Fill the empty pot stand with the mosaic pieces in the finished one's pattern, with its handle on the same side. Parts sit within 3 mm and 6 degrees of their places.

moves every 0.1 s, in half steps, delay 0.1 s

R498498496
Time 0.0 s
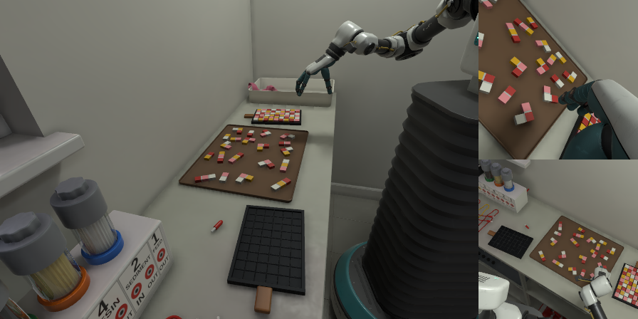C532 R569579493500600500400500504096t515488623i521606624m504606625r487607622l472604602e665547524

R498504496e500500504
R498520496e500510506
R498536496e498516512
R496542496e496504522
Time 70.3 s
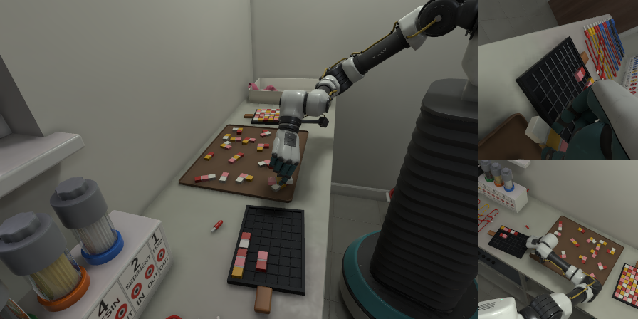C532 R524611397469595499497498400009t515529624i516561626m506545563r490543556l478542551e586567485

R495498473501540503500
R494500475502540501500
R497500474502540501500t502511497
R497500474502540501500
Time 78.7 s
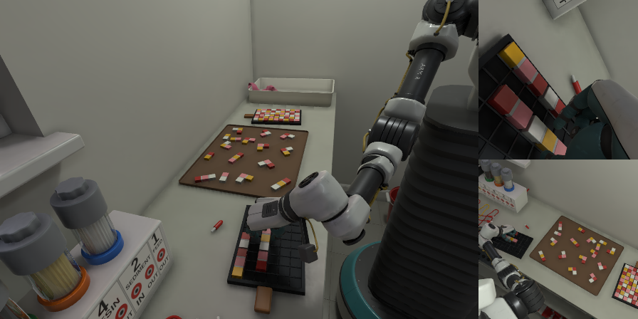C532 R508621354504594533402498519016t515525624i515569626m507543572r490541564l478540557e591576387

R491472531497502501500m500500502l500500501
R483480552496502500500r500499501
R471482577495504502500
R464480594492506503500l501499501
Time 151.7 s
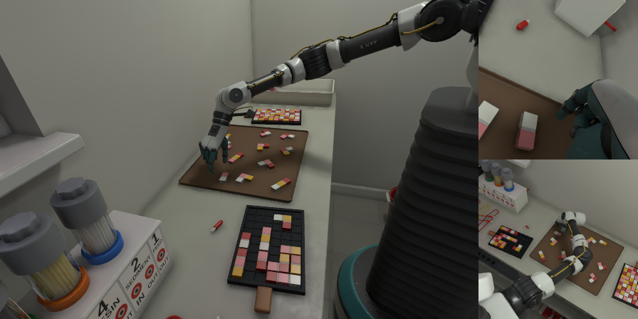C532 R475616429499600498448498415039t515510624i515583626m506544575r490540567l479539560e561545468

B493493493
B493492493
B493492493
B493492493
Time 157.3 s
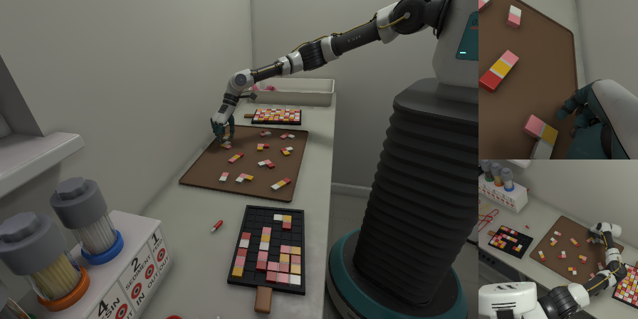C532 R478619481498600499438498422039t515510624i515583626m506544575r490540567l479539560e569548508

R503516497500500500500
R504512499
R504508499
R504504499
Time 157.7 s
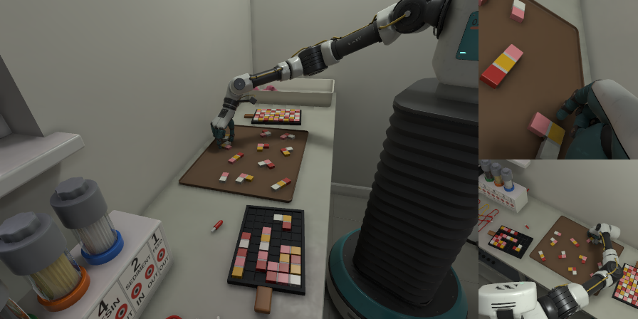C532 R478623481499600499438498422039t515510624i515583626m506544575r490540567l479539560e569552504

R504500499
hold
Rt500505500i500495500
hold
hold
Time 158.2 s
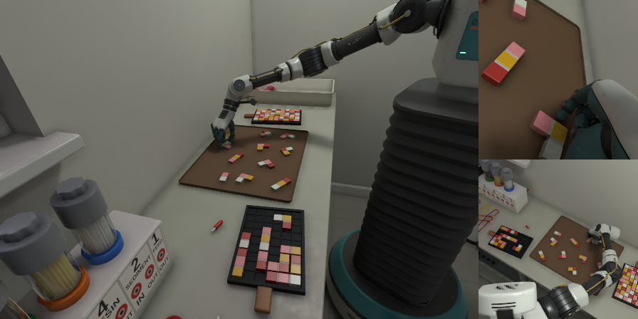C532 R478624481499600499438498422037t515511624i515582626m506544575r490540567l479539560e569553504

Rt500504500i500495500
Ri500495500
Rt500503500i500495500
Rt500500499i500499500
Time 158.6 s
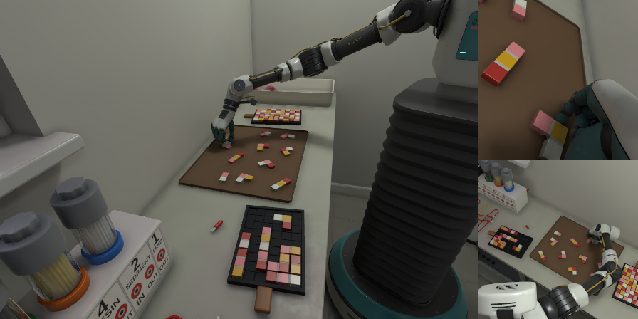C532 R478624481499600499438498422029t515516625i515576626m506544575r490540567l479539560e569553504

Rt500505499i500495499m500500499r500500499l500500499
Rt501509499i501491498m500500497r500500497l501500497
Rt501512499i501488498
R503494499i501490498m500500497r500500497l501501497
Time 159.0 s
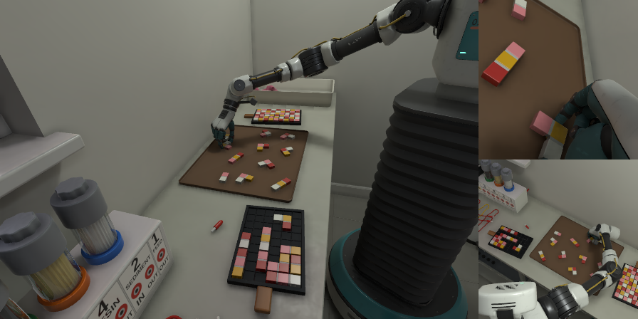C532 R478624481499600499438498422028t515516624i515574625m506544573r490540565l479539559e569553504

R503484499t501513498i501489498m500500497r500500497l501500497
R503474499i501488498m500500497r500500497
R505464497500502500500m500500497r500500497l500500498
R507462492500506500500
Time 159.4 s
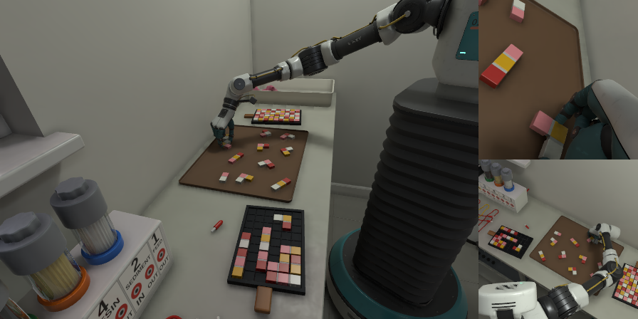C532 R477622481499600499438498422027t515517624i515574625m506544569r490540561l480539555e569551505

R509466484500512500500t500512498m500500497r500500497l500500498
R513474473500518500500
R520480458500528500500m500500497r500501498l500501498
R522482446500534500500
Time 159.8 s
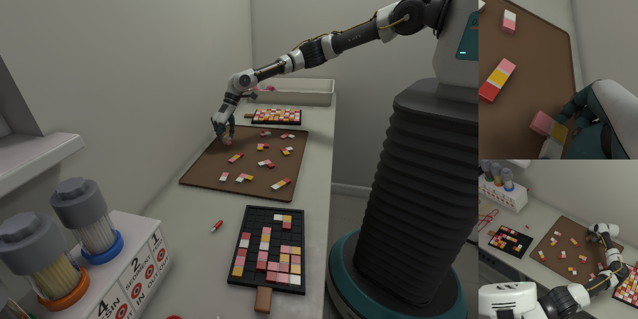C532 R479616477499600499430499428027t515518624i515574625m506544566r491540558l479539553e571544513

R526484441500538500500m500501498r499501499
R524484438498540499500
R524484438498540499500m500501498r499501499l500501499
R524484440498540499500
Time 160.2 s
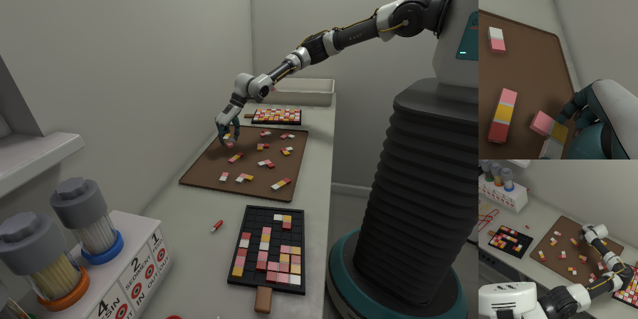C532 R483614467499600500416499446027t515518624i515574625m506545564r490541557l479541552e574544515

R524484440499540502500
R524486440499542502500r500501499
R522486440500542500500
R522488440500542500500
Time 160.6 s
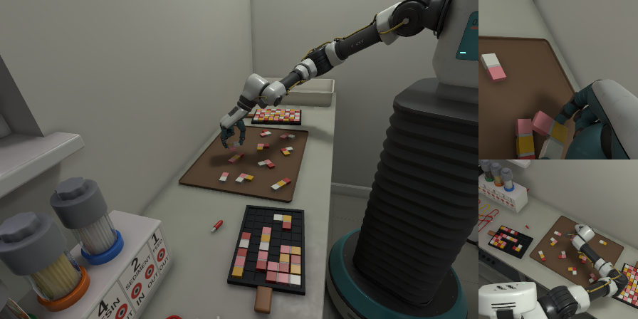C532 R487611456499600499404498471027t515518624i515574625m506545562r490542556l478541551e578557511

R522490438500540500500
R524492438500540500500
R524492438500540500500
R524494440502540501500
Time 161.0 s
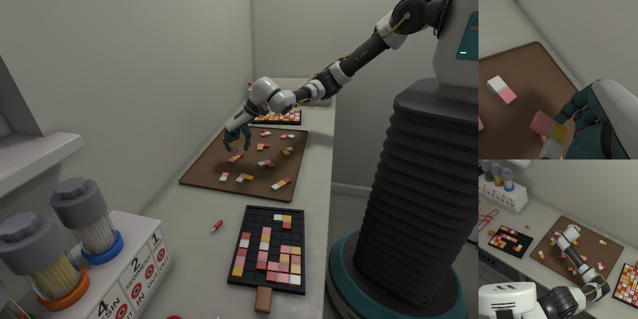C532 R492610444499600499400499499027t515518624i515574625m506545562r490542556l478541551e581575492

R522494440502542501500
R522496440500542500500
R524496440500540500500
R524498440500540500500
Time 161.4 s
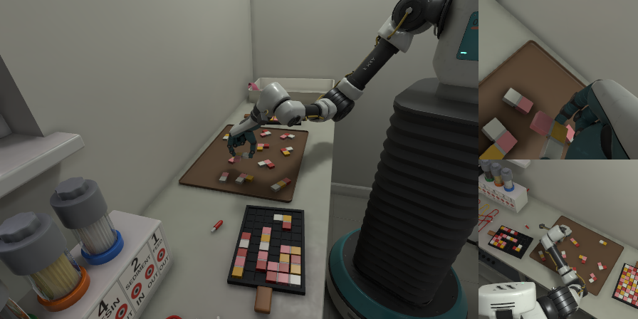C532 R496609432498600499404498527027t515518624i515574625m506545562r490542556l478541551e585586468

R524500440500540500500
R524500440500540500500
R526502441502540501500
R524502440502540501500
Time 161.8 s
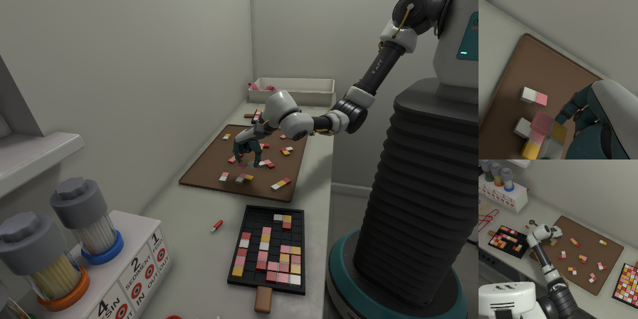C532 R501610418498600500417499556027t515518624i515574625m506545562r490542556l478541551e588586442

R524504440500540500500
R523504442500540500500
R526504441500540500500
R526504441500540500500
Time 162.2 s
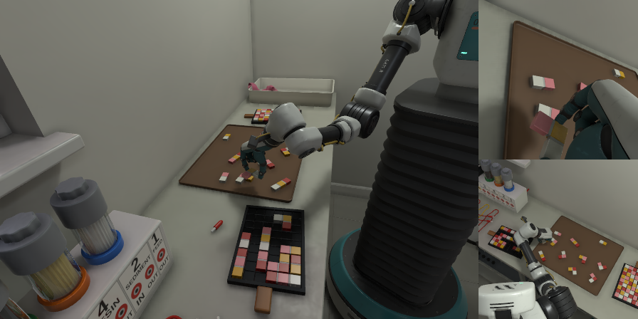C532 R504611408498600501433499575027t515518624i515574625m506545562r490542556l478541551e588582430

R524506440500540500500
R523506442500540500500
R521506450499534502500
R517504459499528502500
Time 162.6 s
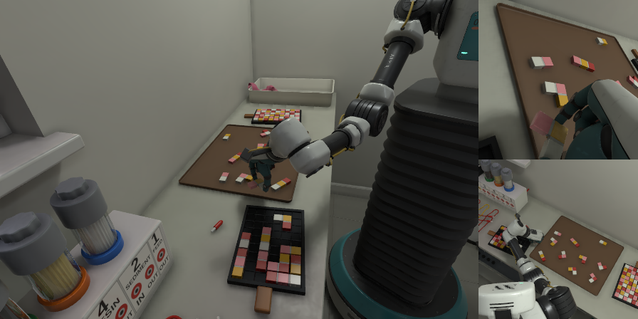C532 R509613394499600501460498591027t515518624i515574625m506545562r490542556l478541551e586572415

R514502471498520499500
R510498482498514499500
R507498492
R503496497500502500500
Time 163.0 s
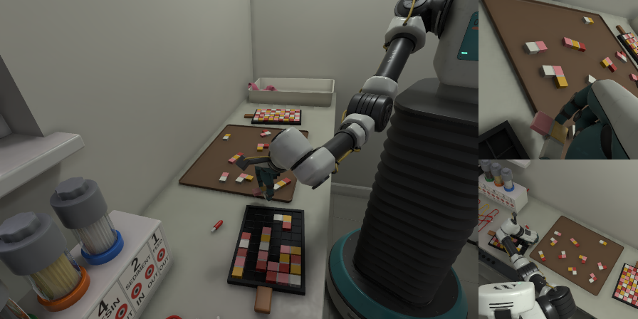C532 R511614389498600501472499596027t515518624i515574625m506545562r490542556l478541551e585567411

R503496499
hold
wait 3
R501496503
hold
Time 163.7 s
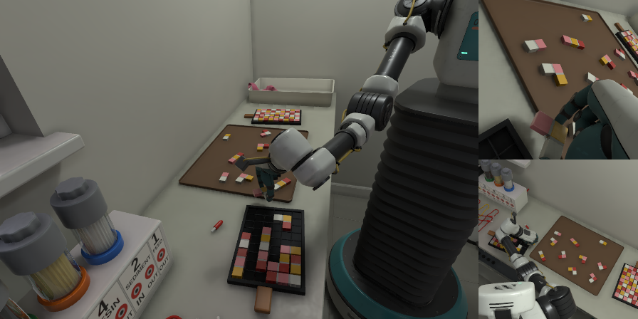C532 R511614389499600501472499596027t515518624i515574625m506545562r490542556l478541551e585567411

hold
hold
B501501499
B504506495
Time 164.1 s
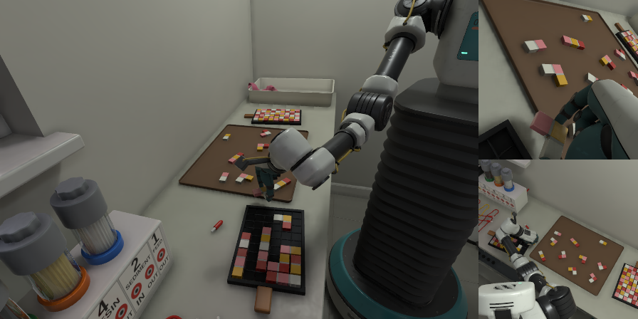C532 R511614389499600501472499596027t515518624i515574625m506545562r490542556l478541551e585567411

B509513489
R504496495 B515521483
B521529478
B526536472
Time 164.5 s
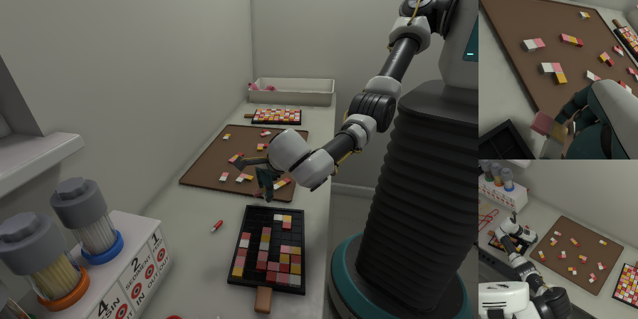C532 R511614387499600501476499597027t515518624i515574625m506545562r490542556l478541551e585567406

B530541467
B533545463
B537549460
B539552457
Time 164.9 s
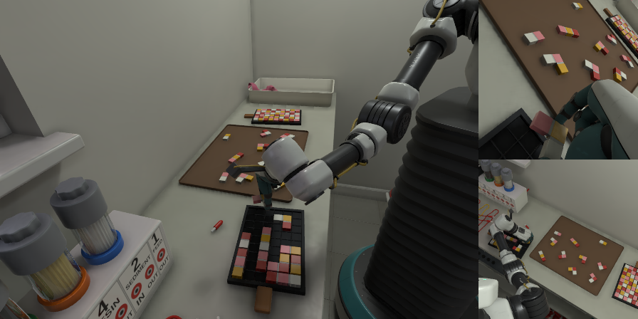C532 R510614379499600501488499599027t515518624i515574625m506545562r490542556l478541551e585567388

B540554456
B541555455
B541554456
B539552457
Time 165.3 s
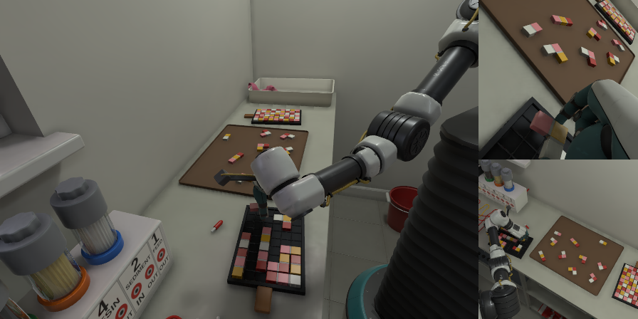C532 R507614371499600501500499600027t515518624i515574625m506545562r490542556l478541551e584567374

B537550459
B534546462
B530541467
B526535471
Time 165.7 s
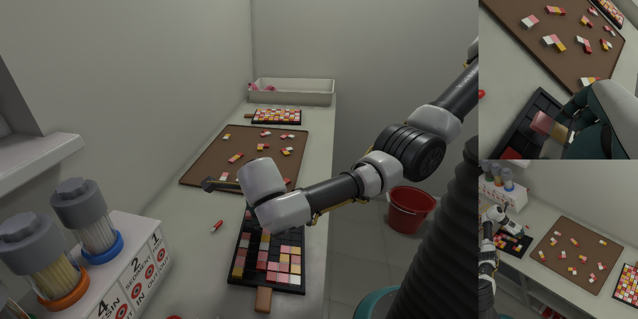C532 R504614364499600502512499599027t515518624i515574625m506545562r490542556l478541551e581567357

B521529476
B516523482
B511515488
B505507494
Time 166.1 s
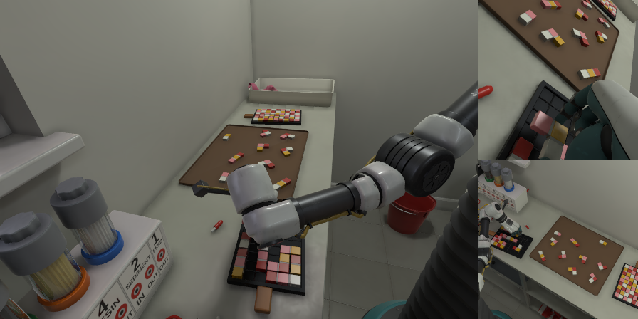C532 R502614360499600502519498598027t515518624i515574625m506545562r490542556l478541551e578567347

hold
hold
hold
hold
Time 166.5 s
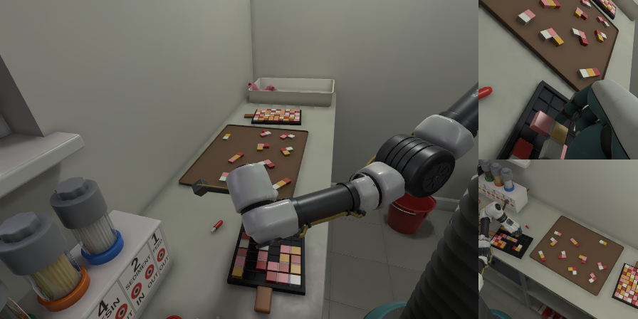C532 R502614361499600501519499598027t515518624i515574625m506545562r490542556l478541551e577567346

hold
hold
hold
hold
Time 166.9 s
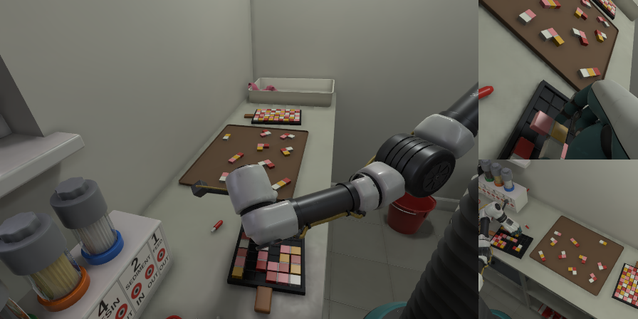C532 R502614360499600502519499598027t515518624i515574625m506545562r490542556l478541551e577567346

R506506477500498500500
R509516456500496502500
R510512460
R505502483
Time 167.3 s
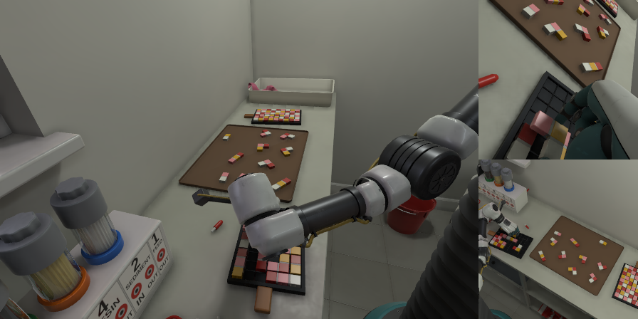C532 R503617355499600502517499598027t515518624i515574625m506545562r490542556l478541551e578567343

hold
hold
hold
hold
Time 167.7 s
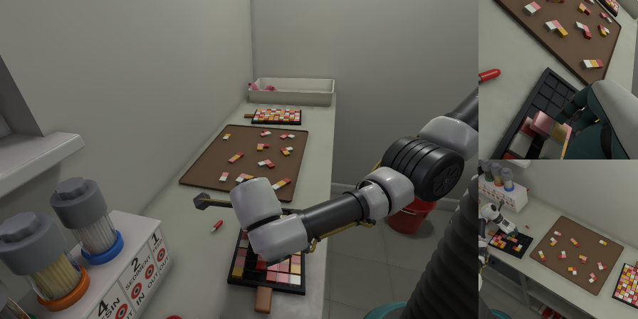C532 R503617354499600502517499598027t515518624i515574625m506545562r490542556l478541551e578567342

R501498508
R501500518502502500500
R500500524
R499500520500502500500
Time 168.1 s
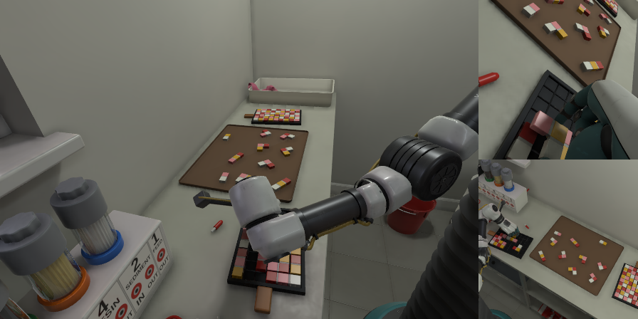C532 R502618356499600502518498598027t515518624i515574625m506545562r490542556l478541551e578567343

R500500514500502500500
R501502508
R502506502
R502512500
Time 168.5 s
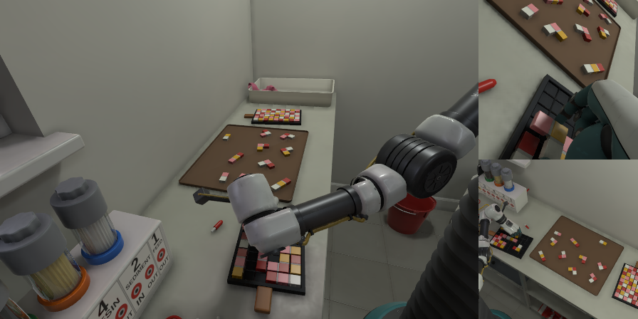C532 R502619359499600502519498598027t515518624i515574625m506545562r490542556l478541551e577567345

R502514500
R502512500
R504508499
R504504497t501509499i501491499
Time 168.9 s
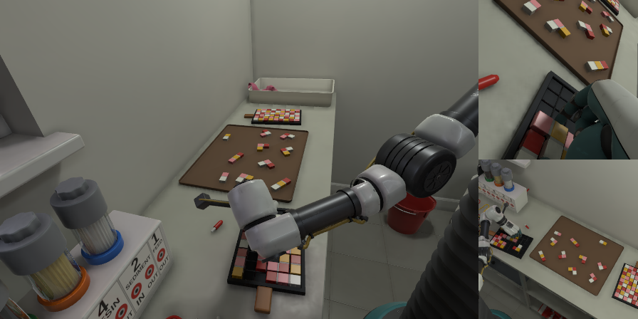C532 R502622359499600502519498598027t515518624i515574625m506545562r490542556l478541551e577567345

R502500498t500503500i500497500
R502498498t500499500i500501500
Rt500497500i500503500
Rt500495500i500505500
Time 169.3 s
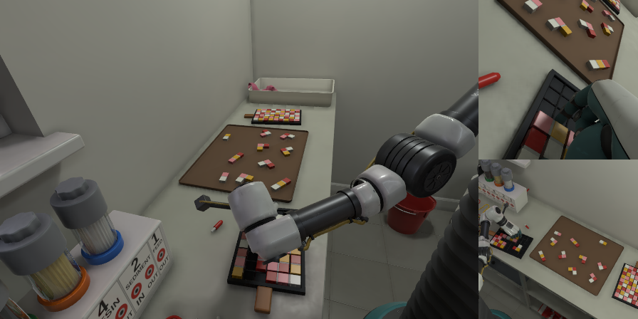C532 R502623359499600502519498598029t515516624i515576626m506545562r490542556l478541551e577567345

hold
Rt500498500m500499503r500499502l500499501
Rm500498507r500499504l500499503
R502494500i500501500m500499508r500497505l501497504
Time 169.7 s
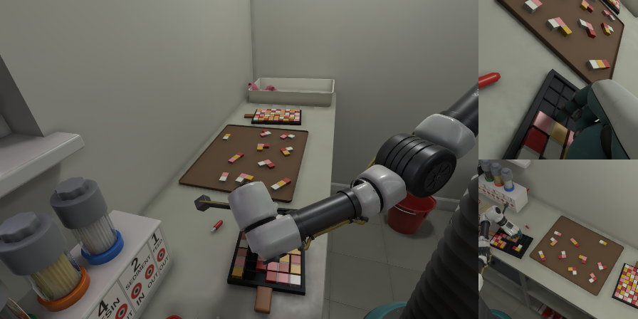C532 R502623359499600502519498598035t515512624i515580626m506545564r490542557l478541551e577567345

R502486500m500499507r500499506l501499505
R504474499m500500505
R505466503r500501503l500500503
R504464512500498498500t500497500i500503500m500500502r500500502
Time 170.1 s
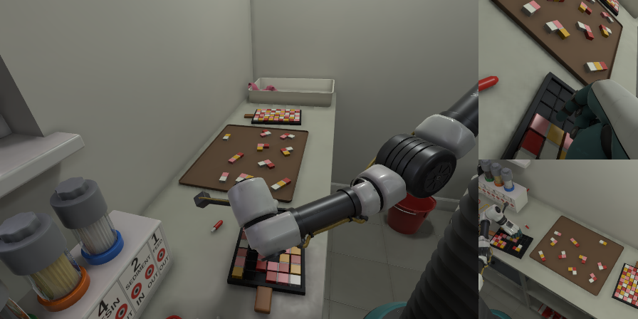C532 R502620359499600502519498598035t515512624i515581626m506543573r490540563l479539557e577567345

R505472530499496496500r500500502l500500502
R508478551499492494500
R512480577499488492500r500500501
R517478594498486490500
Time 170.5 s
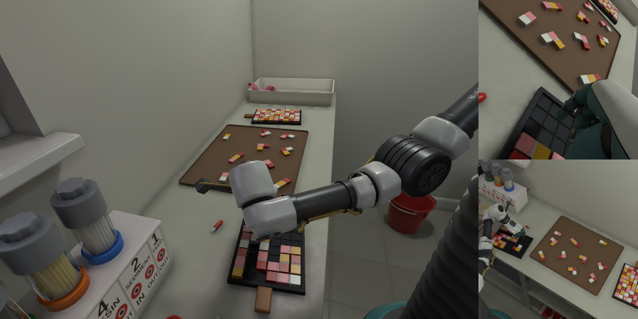C532 R503615367502600502515498599038t514510624i515583626m506543574r490540566l478539559e578569349

R521480604500486488500
R523480604500484488500
R526484601500484490500
R529486603500484490500
